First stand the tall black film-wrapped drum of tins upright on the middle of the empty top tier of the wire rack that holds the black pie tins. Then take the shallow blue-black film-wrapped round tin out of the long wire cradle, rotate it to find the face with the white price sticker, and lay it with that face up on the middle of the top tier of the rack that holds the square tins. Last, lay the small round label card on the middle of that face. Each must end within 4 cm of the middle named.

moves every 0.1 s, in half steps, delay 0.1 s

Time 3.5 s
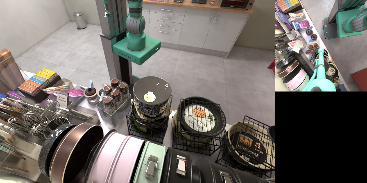C550 R466568423500600500562500578040e498516510

hold
R504502495
R512510489
R521520478500498500500
R531528466500496500500
R542540452500496500500
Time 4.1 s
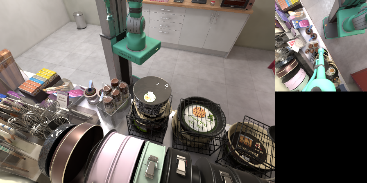C550 R470572418500600500561500579040e497516508

R554552441500494500500
R561558436498494499500
R563558433498494499500
R562560432498494499500
R563560430498494499500
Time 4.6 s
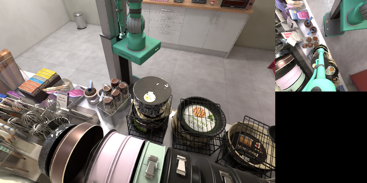C550 R486588401499600501557500582040e496517496

R565560432498494499500
R565560432498494499500
R563560433498494499500
R562560432496494499500
R562558432496494499500
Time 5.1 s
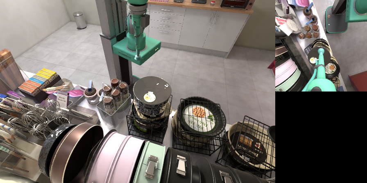C550 R504605382499600501552500585040e499522477

R559558435498494499500
R553552443498496499500
R544542453498496499500
R534528466
R521518478498498499500
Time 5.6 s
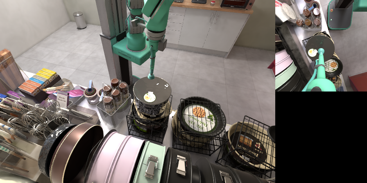C550 R517618368499600501549499587040e504529461

R512508489
R504502495
hold
hold
hold
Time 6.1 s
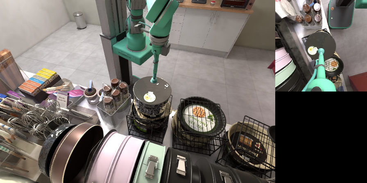C550 R519619366500600501548500588040e505530460

hold
hold
R500498503
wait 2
R499498502500500500460
R499506502
R499516502
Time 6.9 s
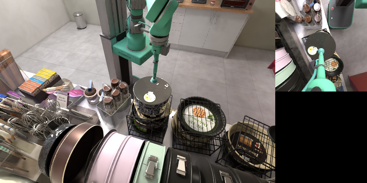C550 R518619366500600500548500588040e505530460

R497532500
R496540499
R497540500
R499534502
R499530502
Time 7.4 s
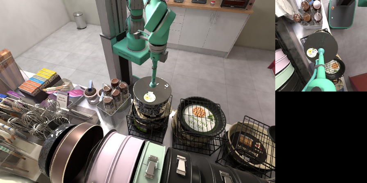C550 R518629366500600501548500588000e505531458

R499524502
R499520502
R500516500
hold
R500512500500500500500
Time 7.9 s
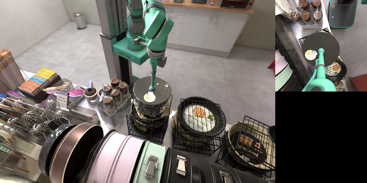C550 R518633366500600500548500588000e505532458

hold
R500512500
hold
R500502500e500490497
R500484500e500472497
R500464500e500458500
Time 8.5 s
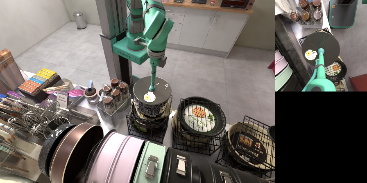C550 R518633366500600500548500588000e505530457

R500442497e500452503
R500434497e499450504
R501446498e500454503
R501468498e500472500
hold
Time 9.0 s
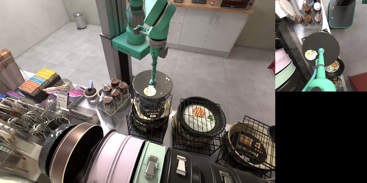C550 R518621366500600500548500588000e505518458

hold
hold
hold
hold
R510494498
R521494497
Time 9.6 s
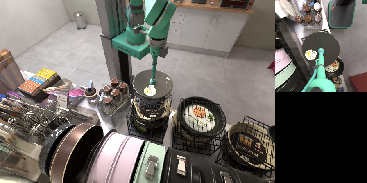C550 R518621366500600500548500588000e505519457

R536494494
R547496490
R564496488
R577496486
R589496483
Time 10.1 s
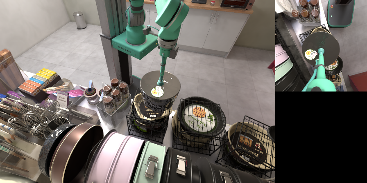C550 R531622364500600500548500588000e511522454

R595498480
R598500480
R596500478
R596502476
R593504473
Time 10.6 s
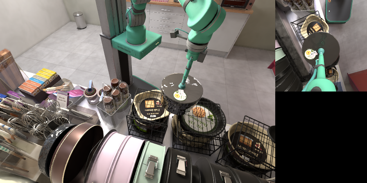C550 R556623359499600500548500588000e524531445

R583506475
R572506479
R558506481
R547510482
R539512481
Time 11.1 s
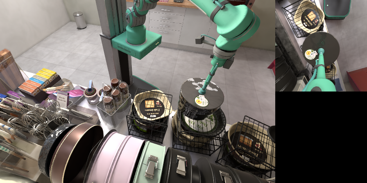C550 R576627353499600500548500588000e534544437

R534514478
R523514485
R515512492
R508508496
R503506500
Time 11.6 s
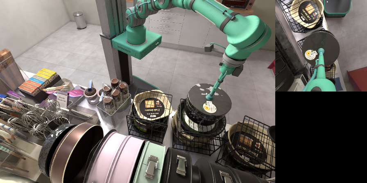C550 R583632349500600500548500588000e538552433

R500500500
R498498499
hold
hold
hold
R500502500500500500530
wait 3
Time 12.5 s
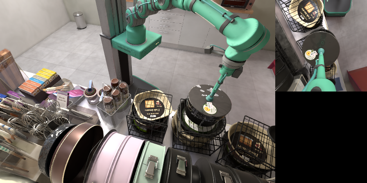C550 R584633349500600500548500588000e538552433

hold
hold
hold
hold
hold
